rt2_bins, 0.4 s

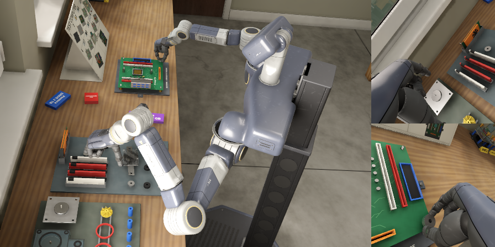R 596 -492 42, 0 0 -100, 92 -38 0, 8, tips 15 30 124, 16 61 125, 7 45 63, -10 43 56, -22 42 51. L 431 395 251, 1 1 -100, -100 0 -1, 72, tips 15 13 123, 15 -106 123, 6 -43 74, -10 -40 66, -21 -39 59. Base. Camera -51 1276 1293, 19 -73 -66, -93 -35 11

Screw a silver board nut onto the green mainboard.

0 128 128 128 128 128 128 220 119 102 138 124 151 137 128 128 128 128 128 128 128 128 128 128 128 128 128 128 128 63 128 128 128 128 128 128 128 128 128 128 128 128 128 128 128 128 128 128
